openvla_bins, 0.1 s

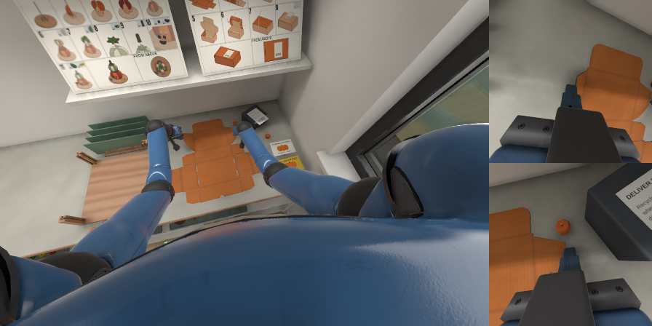R -37 -204 1012, -17 -17 97, 97 -23 12, 0. L -364 -149 929, 7 1 100, 94 -33 -7, 0. Base. Camera 830, 0 -45 -89

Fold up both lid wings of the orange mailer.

128 128 128 128 128 128 14 137 126 129 131 138 123 0 128 128 128
